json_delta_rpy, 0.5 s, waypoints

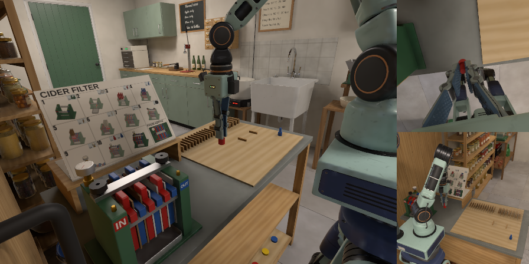R 402 60 226, 1 -2 -100, 11 -99 2, 11. Base. Camera 23 571 486, 63 -67 -38, -74 -67 -4

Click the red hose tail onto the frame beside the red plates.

{"arm": {"position": {"x": -10.6, "y": 175.9, "z": 58.8}, "rotation": {"roll": 0.7, "pitch": 0.3, "yaw": 20.6}, "grip": 0.00}, "base": {"forward": 0.0, "left": -0.2, "turn_left": 0.0}}
